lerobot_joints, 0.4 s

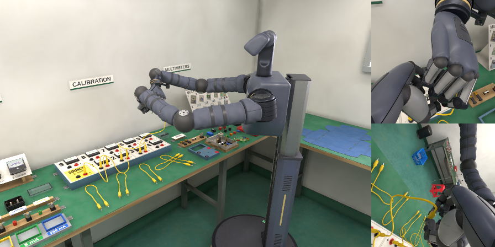R joints 78 21 -56 63 113 -89 -108, 608 -35 298, 31 45 -84, -76 64 6, 11, tips 17 29 106, 17 65 108, 6 44 74, -10 40 66, -22 39 60. L joints 82 19 -71 65 108 -63 5, 610 -38 282, -40 -41 -82, -71 70 0, 0, tips 18 -35 105, 19 -55 107, 7 -45 63, -10 -43 56, -22 -41 51. Torso joints 719. Base. Camera 227 1313 776, 14 -92 -37, -99 -15 0
{"right_j1.pos": 78.3, "right_j2.pos": 21.1, "right_j3.pos": -56.4, "right_j4.pos": 62.5, "right_j5.pos": 112.8, "right_j6.pos": -89.3, "right_j7.pos": -108.0, "right_grip.pos": 11, "right_thumb_x.pos": 17.0, "right_thumb_y.pos": 28.5, "right_thumb_z.pos": 106.0, "right_index_x.pos": 17.5, "right_index_y.pos": 65.3, "right_index_z.pos": 107.6, "right_middle_x.pos": 6.4, "right_middle_y.pos": 43.6, "right_middle_z.pos": 73.8, "right_ring_x.pos": -10.0, "right_ring_y.pos": 40.5, "right_ring_z.pos": 66.0, "right_little_x.pos": -21.5, "right_little_y.pos": 38.6, "right_little_z.pos": 59.9, "left_j1.pos": 81.5, "left_j2.pos": 19.4, "left_j3.pos": -71.1, "left_j4.pos": 65.0, "left_j5.pos": 107.9, "left_j6.pos": -63.1, "left_j7.pos": 5.4, "left_grip.pos": 0, "left_thumb_x.pos": 18.2, "left_thumb_y.pos": -35.5, "left_thumb_z.pos": 105.3, "left_index_x.pos": 19.1, "left_index_y.pos": -55.2, "left_index_z.pos": 107.1, "left_middle_x.pos": 6.6, "left_middle_y.pos": -44.6, "left_middle_z.pos": 62.8, "left_ring_x.pos": -10.1, "left_ring_y.pos": -43.2, "left_ring_z.pos": 55.9, "left_little_x.pos": -21.8, "left_little_y.pos": -41.5, "left_little_z.pos": 51.3, "t1.pos": 719.3, "forward.pos": 0.0, "left.pos": 0.0, "turn_left.pos": 0.0}

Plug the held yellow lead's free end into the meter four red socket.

{"right_j1.pos": 77.8, "right_j2.pos": 21.3, "right_j3.pos": -56.4, "right_j4.pos": 62.8, "right_j5.pos": 112.6, "right_j6.pos": -89.1, "right_j7.pos": -108.2, "right_grip.pos": 11, "right_thumb_x.pos": 17.8, "right_thumb_y.pos": 29.7, "right_thumb_z.pos": 106.4, "right_index_x.pos": 17.9, "right_index_y.pos": 63.2, "right_index_z.pos": 107.6, "right_middle_x.pos": 6.4, "right_middle_y.pos": 43.7, "right_middle_z.pos": 73.5, "right_ring_x.pos": -10.1, "right_ring_y.pos": 40.6, "right_ring_z.pos": 66.1, "right_little_x.pos": -21.2, "right_little_y.pos": 38.6, "right_little_z.pos": 60.0, "left_j1.pos": 81.5, "left_j2.pos": 19.4, "left_j3.pos": -71.0, "left_j4.pos": 65.0, "left_j5.pos": 107.9, "left_j6.pos": -63.1, "left_j7.pos": 5.4, "left_grip.pos": 0, "left_thumb_x.pos": 21.9, "left_thumb_y.pos": -54.6, "left_thumb_z.pos": 94.4, "left_index_x.pos": 22.8, "left_index_y.pos": -36.2, "left_index_z.pos": 93.8, "left_middle_x.pos": 6.6, "left_middle_y.pos": -44.6, "left_middle_z.pos": 62.8, "left_ring_x.pos": -10.1, "left_ring_y.pos": -43.2, "left_ring_z.pos": 55.9, "left_little_x.pos": -21.8, "left_little_y.pos": -41.5, "left_little_z.pos": 51.3, "t1.pos": 719.4, "forward.pos": 0.0, "left.pos": 0.0, "turn_left.pos": 0.0}
